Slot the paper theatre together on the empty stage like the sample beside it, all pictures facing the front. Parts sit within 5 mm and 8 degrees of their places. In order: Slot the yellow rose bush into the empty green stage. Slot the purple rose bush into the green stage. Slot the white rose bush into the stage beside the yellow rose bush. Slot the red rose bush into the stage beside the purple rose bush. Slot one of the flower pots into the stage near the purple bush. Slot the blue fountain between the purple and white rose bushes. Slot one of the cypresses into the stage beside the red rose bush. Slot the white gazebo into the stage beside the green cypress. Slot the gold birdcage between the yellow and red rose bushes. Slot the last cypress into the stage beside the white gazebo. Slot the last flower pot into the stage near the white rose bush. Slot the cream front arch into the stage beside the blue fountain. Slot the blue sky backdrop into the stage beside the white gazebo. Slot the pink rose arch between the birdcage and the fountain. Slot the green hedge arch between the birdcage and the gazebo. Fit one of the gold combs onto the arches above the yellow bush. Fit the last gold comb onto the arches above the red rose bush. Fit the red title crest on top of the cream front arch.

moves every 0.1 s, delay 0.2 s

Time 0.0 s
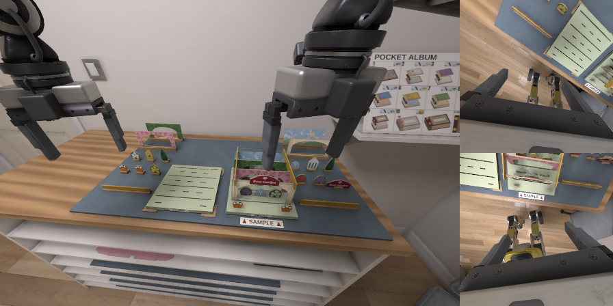C534 R534537297500600500597500526110e604496286 L434545313500600500597500526110e397501252 E485534

hold
R500497500 L500497500
R500490500e500491500 L500490500e500491500
R500482500e500482500 L500482500e500482500
R500479500e500478500 L500478500e500478500
R500482500e500480500 L500481500e500480500
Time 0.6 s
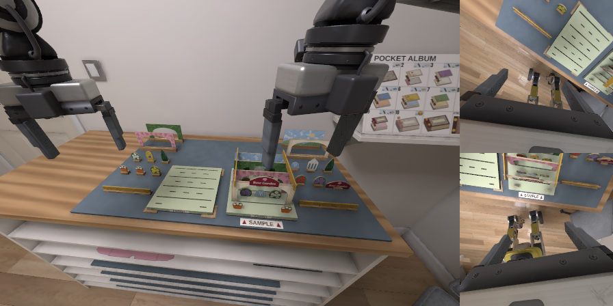C534 R534537297500600500597500525110e604496286 L434544313500600500597500526110e397501252 E485534

R500487500e500485500 L500488500e499485500
hold
L500500500
hold
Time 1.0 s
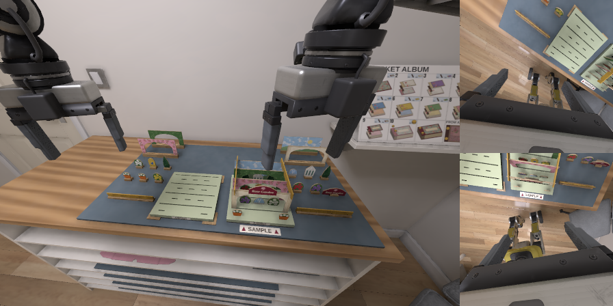C534 R534538297500600500597500526110e604496286 L434545313500600500597500525110e397501252 E485534

hold
hold
B500500502
B500500510
B500500523
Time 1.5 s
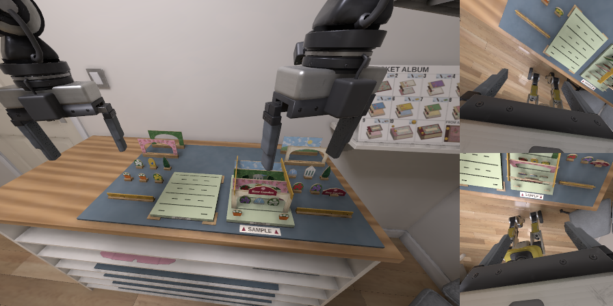C534 R535537297500600500597500525110e604496286 L434545313500600500597500526110e397501252 E485534

R499500500 L499500499 B500500537
B500500548
R499500500 B500500558
L499500500 B500500566
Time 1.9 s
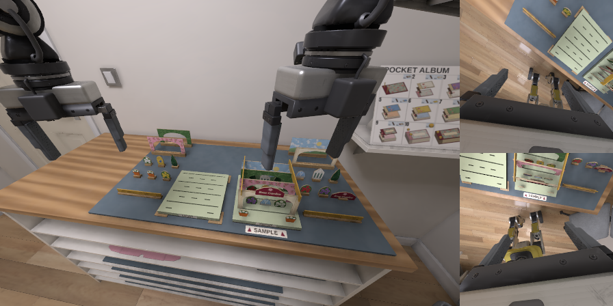C534 R534537297500600500597500526110e604496286 L434545313500600500597500526110e397501252 E485534

B500500572
R499500500 L499500499 B500500574
B500500574
B500500571
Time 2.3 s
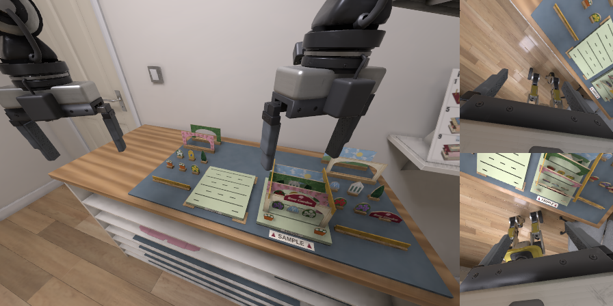C534 R534537297500600500597500526110e604496286 L434545313500600500597500526110e397501252 E485534

B500500566
B500500559
B500500550
R501500500 L501500501 B500500538
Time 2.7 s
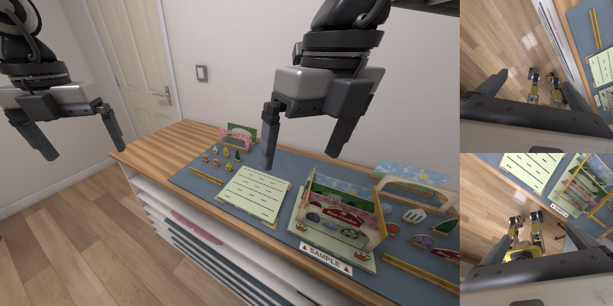C534 R534537297500600500597500525110e604496286 L434545313500600500597500526110e397501252 E485534

B500500525
B500500511
R501500500 L501500501 B507500502
B521500499
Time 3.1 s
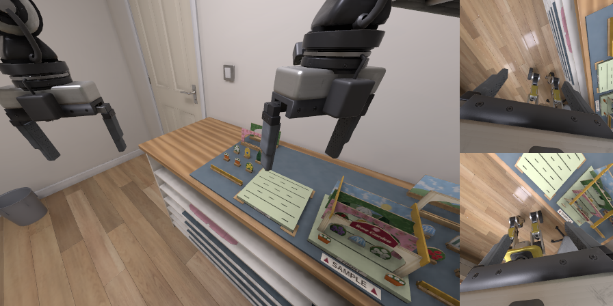C534 R534537297500600500597500525110e604496286 L434545313500600500597500525110e397501252 E485534

L500501502 B537500499
B547500500
B548500500
B541500500
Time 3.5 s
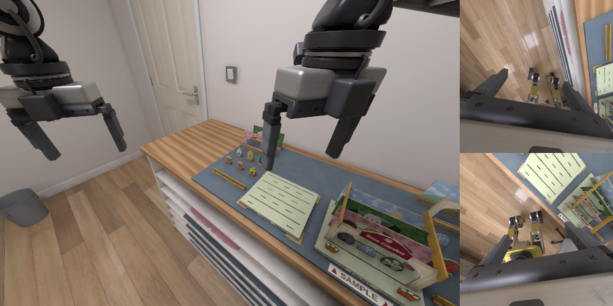C534 R534537297500600501597500526110e604496287 L434545313500600500597500525110e397501253 E485534

B528500500
hold
B500500494
B497500483
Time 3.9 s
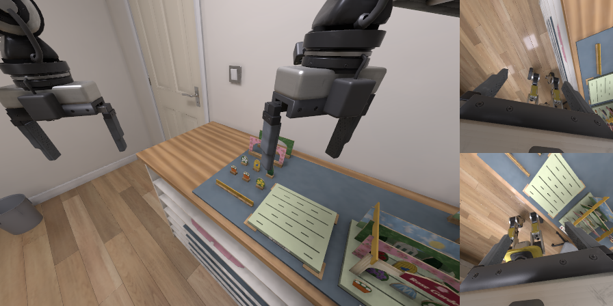C535 R534538297500600500597500525110e604496286 L434545313500600500597500526110e397501251 E485534

B499500471
R501501502 B500500460
L501500501 B501500450
B500500441
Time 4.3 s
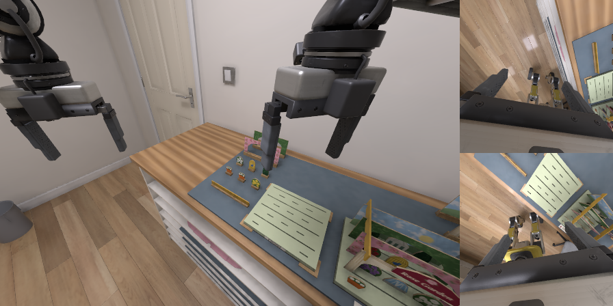C534 R534537297500600500597500525110e606496284 L434545313500600500597500526110e398501254 E485534

R501500499 B500500434
L500500501 B500500429
B501500425
B500500422
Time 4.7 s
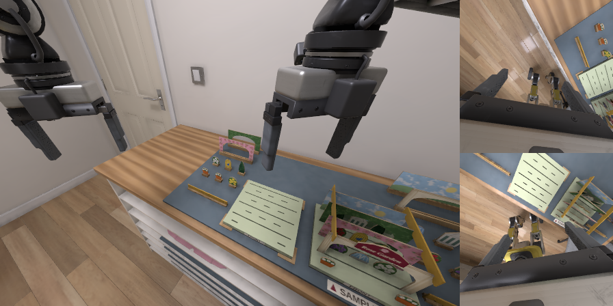C534 R535538297500600500597500525110e605496286 L434545313500600500597500525110e397501252 E485534

L501500500 B500500422
B500500423
B500500426
B500500431
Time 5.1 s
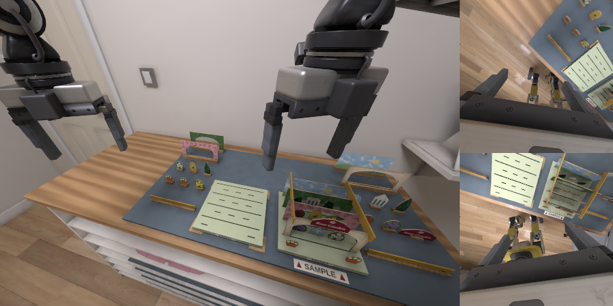C534 R535538297500600500597500525110e605496286 L434545314500600500597500526110e397501252 E485534

B500500437
B500500445
L499500500 B500500454
B500500465
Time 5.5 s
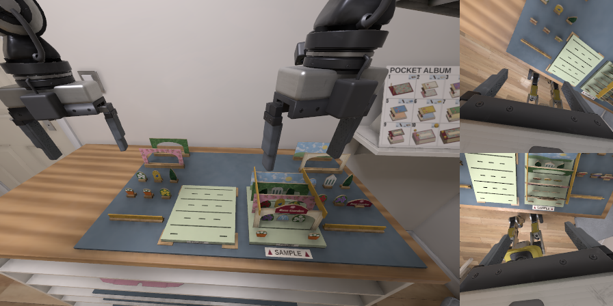C534 R535538297500600500597500526110e606496284 L434545314500600500597500526110e398501255 E485534

R499500500 L499500499 B500500476
L499500499 B500500487
L499500499
R499500501
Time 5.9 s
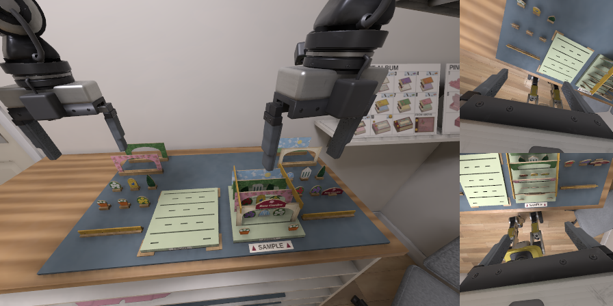C534 R535538297500600500597500526110e605496286 L434545313500600500597500526110e397501252 E485534

hold
R500500500
hold
hold
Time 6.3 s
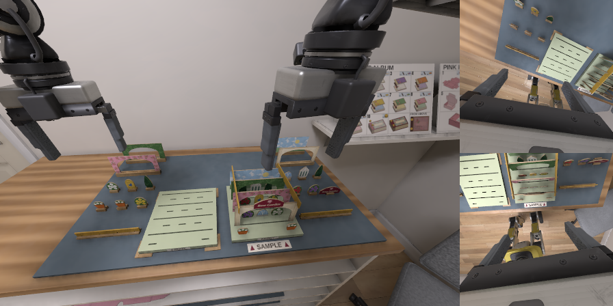C534 R534538297500600500597500526110e604496286 L434545313500600500597500526110e397501252 E485534

hold
E506507
E520525
E534543
E537548
E527535
hold
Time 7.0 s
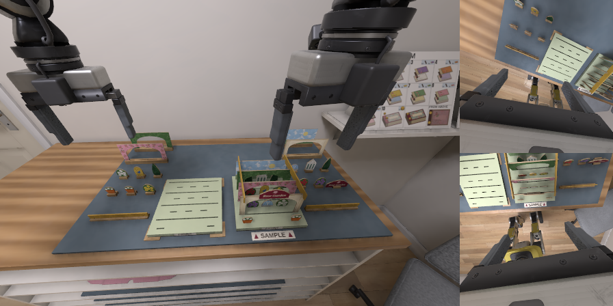C539 R539536296500600500598500519110e608494280 L440543318500600500598500519110e399499260 E489539

hold
hold
hold
hold
